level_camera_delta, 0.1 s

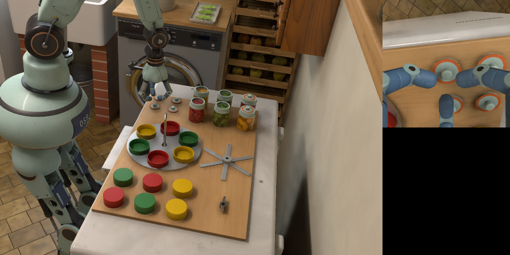R -74 835 1324, 0 100 0, 73 0 68, 25, tips 0 -21 132, 18 10 132, -18 10 132. Base. Camera 885, 5 59 81, 100 -8 0

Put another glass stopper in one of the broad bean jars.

R501502500500500500499i500500500m500500500 B500500500
